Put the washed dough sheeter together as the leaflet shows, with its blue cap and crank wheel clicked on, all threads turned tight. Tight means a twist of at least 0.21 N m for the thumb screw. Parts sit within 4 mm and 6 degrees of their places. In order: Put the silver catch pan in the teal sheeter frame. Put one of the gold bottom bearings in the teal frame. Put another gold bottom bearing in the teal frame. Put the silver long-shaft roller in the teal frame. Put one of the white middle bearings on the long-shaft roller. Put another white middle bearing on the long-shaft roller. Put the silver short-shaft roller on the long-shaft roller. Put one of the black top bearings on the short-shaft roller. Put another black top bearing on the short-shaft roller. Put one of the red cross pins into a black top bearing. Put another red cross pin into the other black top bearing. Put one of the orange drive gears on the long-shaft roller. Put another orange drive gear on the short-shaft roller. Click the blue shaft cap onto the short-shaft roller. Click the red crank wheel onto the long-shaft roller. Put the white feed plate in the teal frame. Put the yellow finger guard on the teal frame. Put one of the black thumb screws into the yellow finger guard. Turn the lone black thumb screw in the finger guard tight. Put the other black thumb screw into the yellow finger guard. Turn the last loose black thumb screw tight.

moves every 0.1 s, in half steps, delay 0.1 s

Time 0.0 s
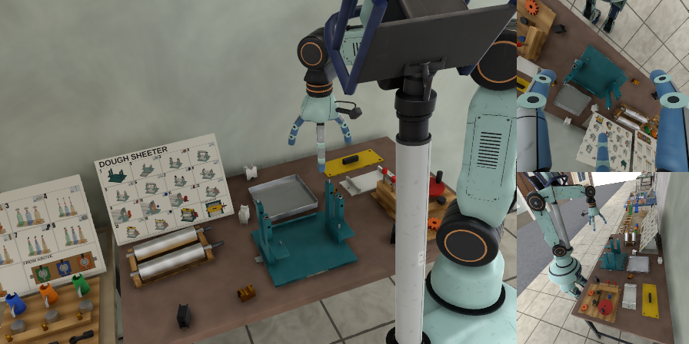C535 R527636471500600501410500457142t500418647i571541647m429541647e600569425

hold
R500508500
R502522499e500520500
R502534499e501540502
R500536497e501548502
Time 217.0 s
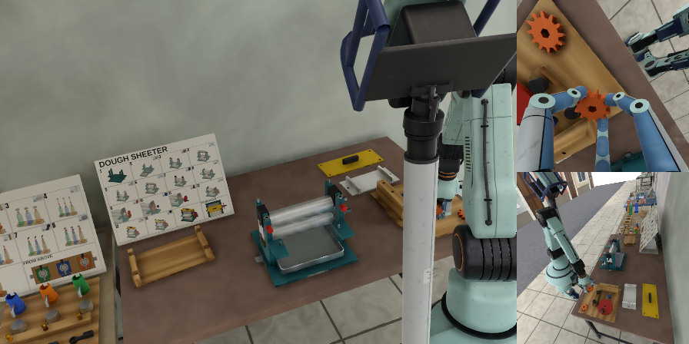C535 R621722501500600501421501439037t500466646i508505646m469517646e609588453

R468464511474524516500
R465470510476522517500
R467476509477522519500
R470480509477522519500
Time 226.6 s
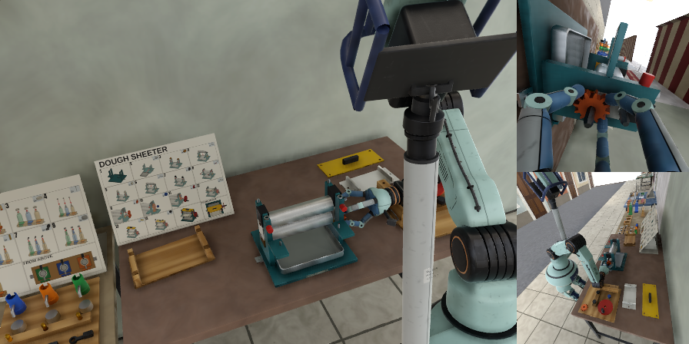C535 R549716501405505470487404525043t500461646i510506645m466519646e604630492

Rt500499500i505503500m497501500
Rt500503500m501500500
Rt500505500i502501501
Ri501500501m503499500
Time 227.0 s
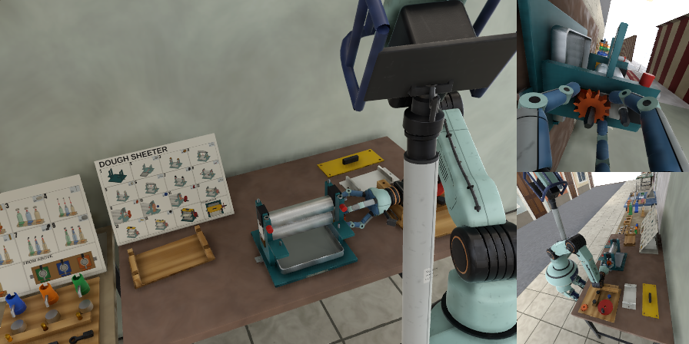C535 R549716501405505470487404525057t500455646i516510645m461522646e604630492

hold
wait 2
R520500508t500498500i522513500m499501500
R542500514
R558496520i518510500
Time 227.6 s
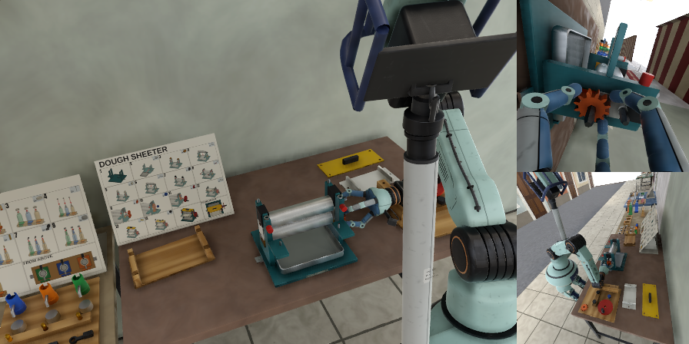C535 R550716501405505470487404525058t500457646i521512647m462521646e606630492

R565488522499498498500
R570468519495496489500
R572452515492496479500
R571458510492496471500
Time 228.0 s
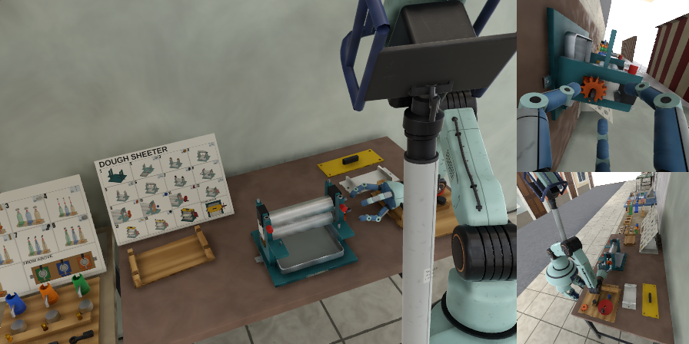C535 R564712506405508469483405527073t500455646i538522647m462522646e614628491

R569474510491496467500
R567486511490496465500
R565494508492496464500
R563498506492498464500
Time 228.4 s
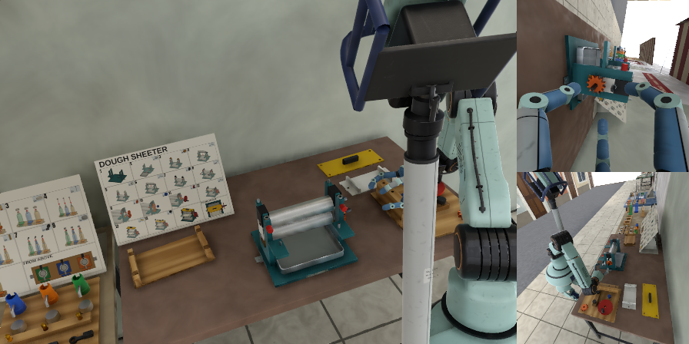C535 R578707507409526466464412531073t500455646i539522647m462522646e620617484

R562500507494500465500
R559504507494502465500
R560506504496504464500
R560506504496506464500
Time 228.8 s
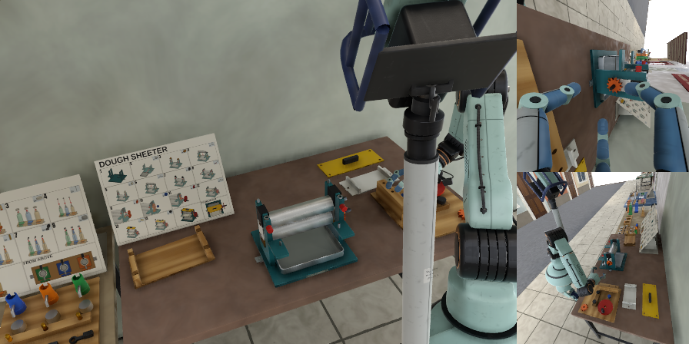C535 R593707509419547464442427536073t500455646i539522647m462522646e622611479

R560508504497506465500
R558510505499506464500
R558512505500508463500
R557512504503510463500
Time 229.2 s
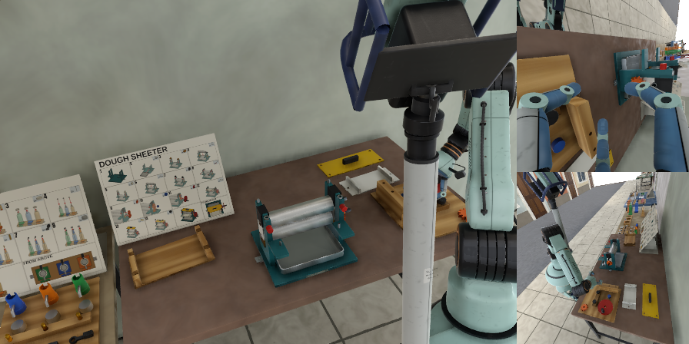C535 R608709510435568467425448542073t500455646i539522647m462522646e623606474

R556512502504510465500
R558514502504510465500
R560514504504512465500
R557516504507514465500
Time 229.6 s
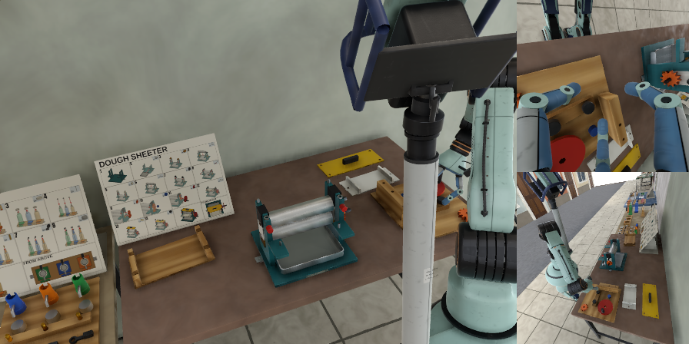C535 R619712511450582472418466546073t500455646i539522647m462522646e623602470

R556516502508514467500
R557516504511514467500
R558518502511514467500
R558520502512514469500
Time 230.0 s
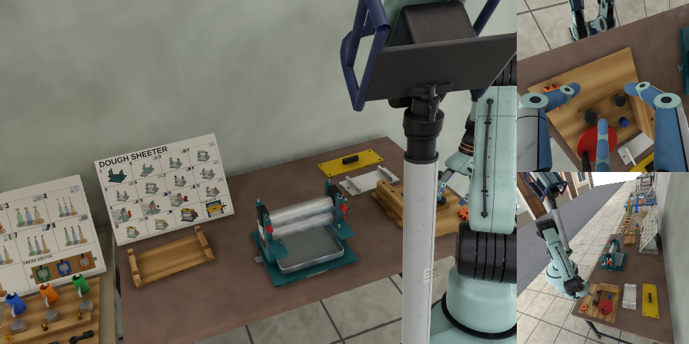C535 R634717512471594483418485555073t500455646i539522647m462522646e623598466

R556520502515514470500
R552518500515514472500
R546516502514512475500
R531512502510508483500
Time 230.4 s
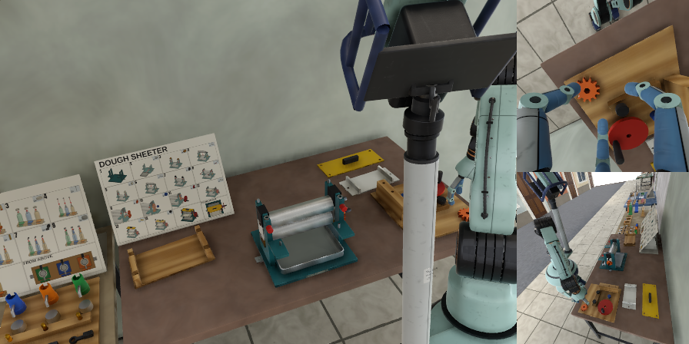C535 R647721513491599495422497563073t500455646i539522647m462522646e623596463

R516508501506504491500
R507504500
hold
hold
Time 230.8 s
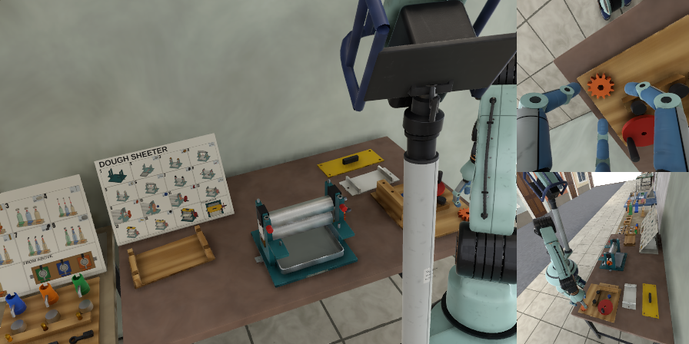C535 R652723513499600500425499566073t500455646i539522647m462522646e623596463

hold
hold
R503524500
R507550503499500498500
R505558504
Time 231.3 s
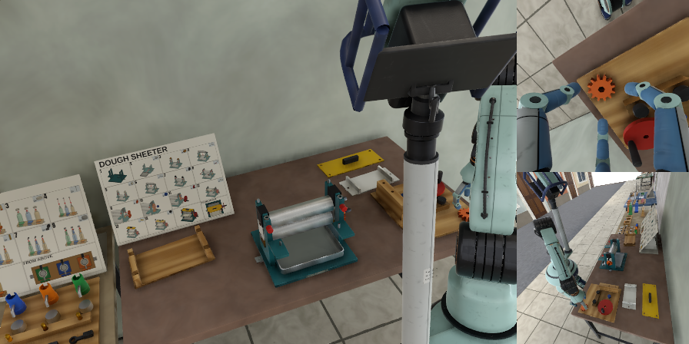C535 R653726513500600500425500566073t500455646i539522647m462522646e623597464

R501552502
R500540500
R500528500
R500514500
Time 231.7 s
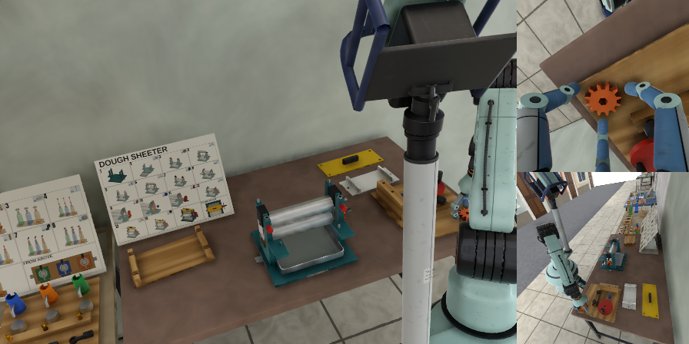C535 R653737514500600500425500566073t500455646i539522647m462522646e626603470

hold
Rm499501501
hold
Rt500505501i496498500m504498501
hold
Rt500505500i496498500m504497500
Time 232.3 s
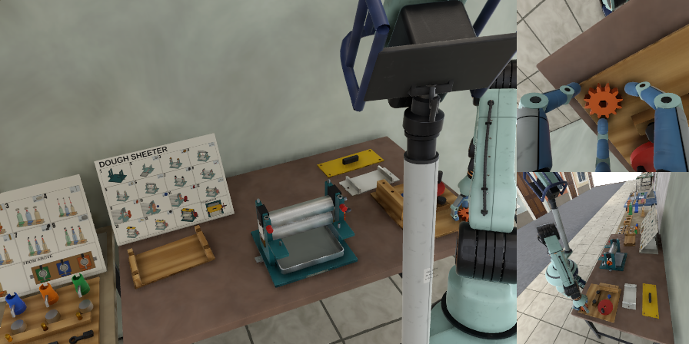C535 R653738514500600500425500566072t500456646i538522647m462522647e627604471

Rt500506500i496497500m505497500
Rt500506500i496497500
Rt500505500i495497500m505497500
Rt500506500i495498500m505497500
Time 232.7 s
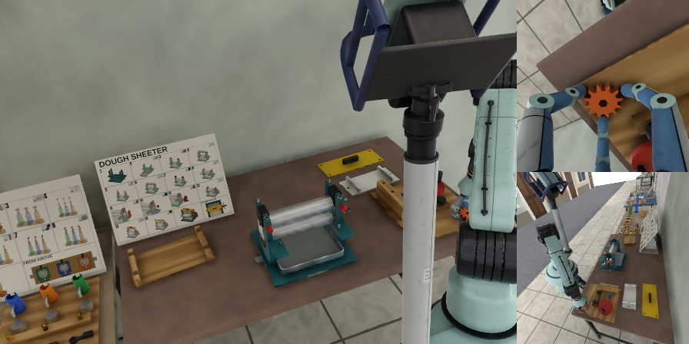C535 R653737514500600500425500566060t500464647i533519647m465520647e627604471

Rt500506500i495498500m505497500
Rt500506500i495497500m505497500
Rt500501500i500499500m505497500
Rm502499500
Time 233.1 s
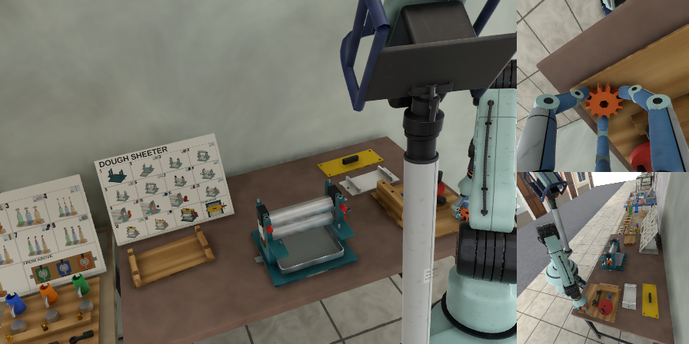C535 R653737514500600500425500566050t500470647i529517647m469518647e627604471

Rt500514495i484490494m516491494
Rt500527488i468482483m531482484
Rt500535480i460476472m538477474
Ri463477473m535478476
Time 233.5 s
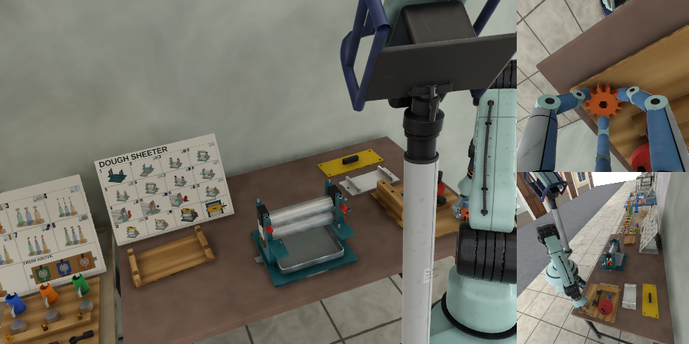C535 R653738514500600500425500566040t500473646i524516646m476515645e627604471

Rt500532482i463477473m535479475
Ri465477475m535479476
hold
hold
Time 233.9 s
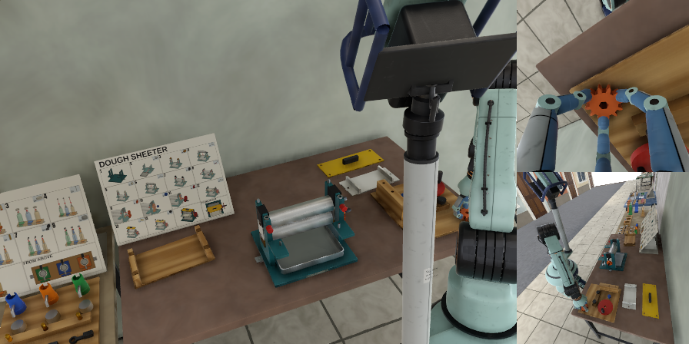C535 R653738514500600500425500566037t500475645i522515645m476515645e627604471

R500476500
R497452500500500503500
R483438500496502508500
R466438500489504515500
